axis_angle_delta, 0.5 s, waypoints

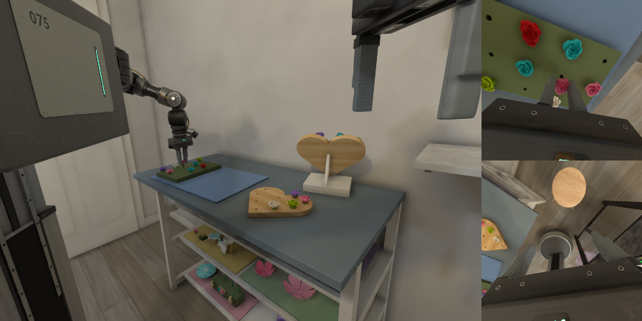R 573 -234 337, 0 0 -100, 0 -100 0, 110. L 165 612 72, 0 0 -100, -62 -79 0, 23. Camera 411 -454 345, 3 97 -26, 100 -4 -5

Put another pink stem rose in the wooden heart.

right position: 0.0 -0.1 0.0; rotation: 0.26 0.16 -0.95 0.1
left position: 14.7 -13.5 3.4; rotation: -0.01 -0.04 -1.00 2.7; gripper: 2.3
